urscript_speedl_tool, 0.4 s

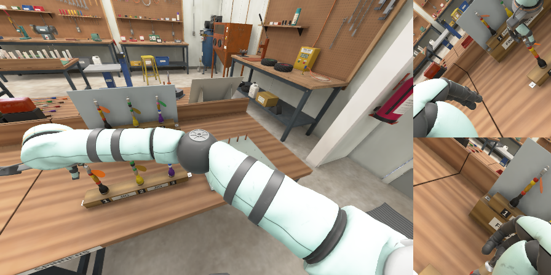R -378 373 268, -19 98 -9, -41 0 91, 17, tips 14 19 91, 14 60 92, 6 36 62. L -456 232 -2, 0 100 0, 34 0 -94, 81, tips 13 10 103, 18 -89 104, 3 -90 105. Base. Head -20 32. Camera 550, 3 63 77, 100 -5 0

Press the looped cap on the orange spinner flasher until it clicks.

speedl(in_tool([-0.008, 0.003, 0.037, 0.00, -0.01, -0.01]), a=5) # right
rq_move(201) # right
set_thumb([0.000, 0.000, 0.000]) # right
set_index([0.000, 0.000, 0.000]) # right
set_middle([0.000, 0.000, 0.000]) # right
speedl(in_tool([0.000, 0.001, 0.000, 0.00, 0.00, 0.00]), a=5) # left
rq_move(0) # left
set_thumb([0.000, 0.000, 0.000]) # left
set_index([0.000, 0.000, 0.000]) # left
set_middle([0.000, 0.000, 0.000]) # left
set_base([0.000, 0.000, 0.000])
set_head([0.00, 0.00])
